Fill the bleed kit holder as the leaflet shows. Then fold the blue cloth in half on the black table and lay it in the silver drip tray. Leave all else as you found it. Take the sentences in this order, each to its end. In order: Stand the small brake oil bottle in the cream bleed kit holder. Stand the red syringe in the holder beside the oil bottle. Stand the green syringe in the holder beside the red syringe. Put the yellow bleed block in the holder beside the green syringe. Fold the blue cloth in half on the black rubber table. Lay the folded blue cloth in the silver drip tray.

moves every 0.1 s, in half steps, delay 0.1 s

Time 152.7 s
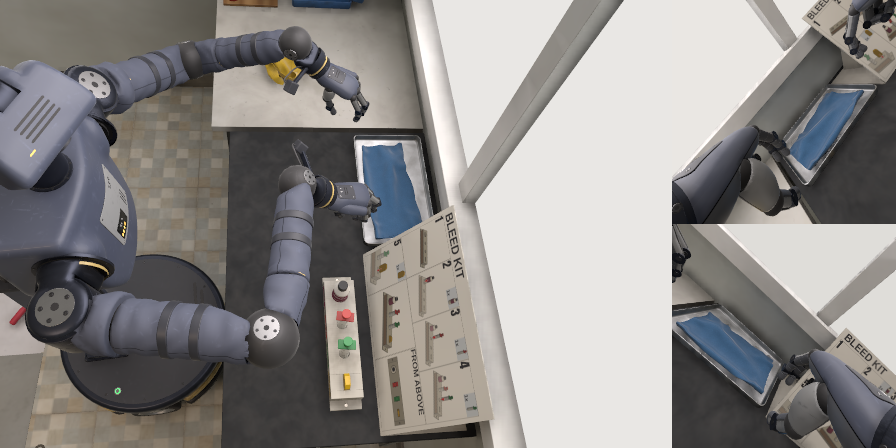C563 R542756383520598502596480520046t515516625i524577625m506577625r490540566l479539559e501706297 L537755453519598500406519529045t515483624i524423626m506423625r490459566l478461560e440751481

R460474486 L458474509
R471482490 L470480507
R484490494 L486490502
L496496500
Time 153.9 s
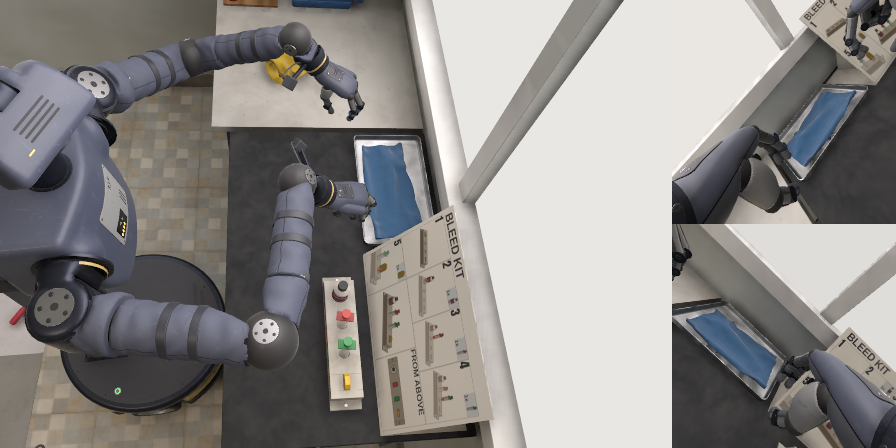C563 R543757384513599501596487523033t515523625i524572625m506570625r490540566l479539559e501706296 L538757451513599499405513530033t515478624i524430626m506429625r490459566l478461560e441750482

R572554530500494509500t500501500i500497500m500499500r499500500e505536544 L575556476500502509500t500499500i500502500m500501500r500501500l501500500
R566560526500496509500t500505500i500497500m500497500r500500499e503538549 L569560478500502509500t500493499i500504499m500504499r500500499l500500499
R557568522499496507500t501510498i500495499m500495499r500500497l500500498 L560566482501500506500t500501500i500499500m500500501r500500501l500500501
R538570515t500499500i500499500m500500501r501500500l500500501 L540570490
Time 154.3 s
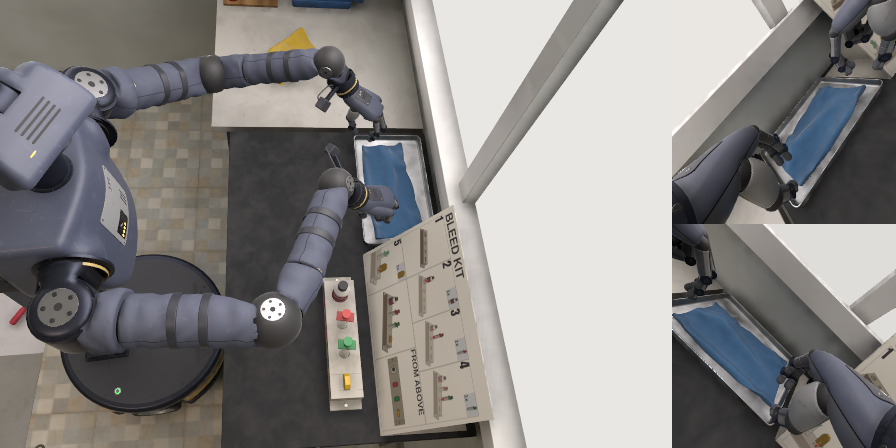C563 R558770390506600501596494527027t515527624i524570625m506569625r490540566l479539559e502713306 L553770446505600498405506531026t515473624i524433625m506432625r490460565l479461559e454751471

R521564508m500502500r500500501l500500501 L521566497500500500500t500503501
R508550503502500499500m500503501 L508554498
R502536499 L503536501l500500499
R500522500i500501500 L502522499
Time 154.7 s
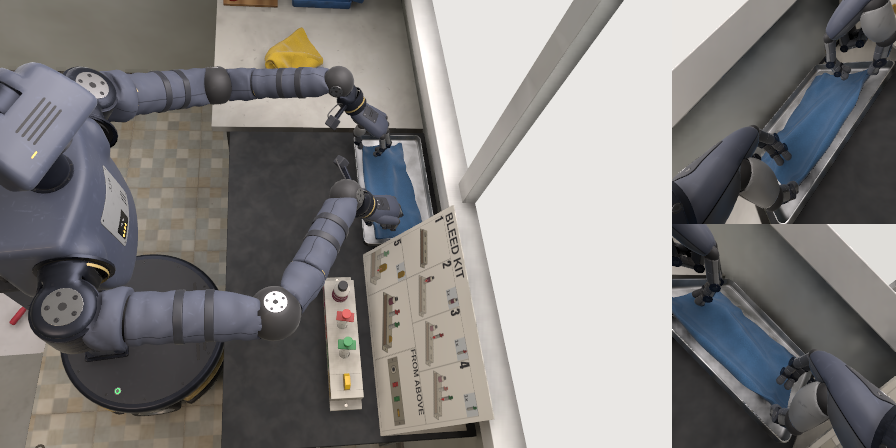C563 R562783391504600501596496527029t515525624i524569625m506569625r490540566l478539560e502722312 L558783445504600498405505531030t515476625i524431625m506431626r490459566l479461560e457754465

R500510500 L500512500
R500504500 L500502500
hold
hold
